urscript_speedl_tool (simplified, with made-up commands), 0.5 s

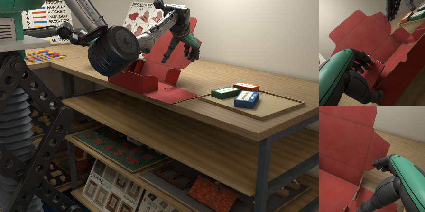R 57 262 1297, -32 87 37, 74 -2 68, 96, tips 15 -12 123, 21 106 124, 4 106 125, -12 107 121, -28 104 102. L -168 304 1417, 44 89 9, -87 45 -19, 63, tips 16 -9 125, 20 -89 125, 4 -85 125, -13 -81 121, -27 -83 109. Base. Camera 1205, 0 32 95, 100 1 0

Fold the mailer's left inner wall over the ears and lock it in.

right: speedl(in_tool([-0.070, 0.129, -0.029, -0.25, 0.65, -0.13]), a=5)
right: rq_move(0)
right: set_thumb([0.000, 0.000, 0.000])
right: set_index([0.000, 0.000, 0.000])
right: set_middle([0.000, 0.000, 0.000])
right: set_ring([0.000, 0.000, 0.000])
right: set_little([0.000, 0.000, 0.000])
left: speedl(in_tool([0.000, 0.000, 0.000, 0.00, 0.00, 0.00]), a=5)
left: rq_move(92)
left: set_thumb([0.000, 0.000, 0.000])
left: set_index([0.000, 0.000, 0.000])
left: set_middle([0.000, 0.000, 0.000])
left: set_ring([0.000, 0.000, 0.000])
left: set_little([0.000, 0.000, 0.000])
set_base([0.000, 0.000, 0.000])
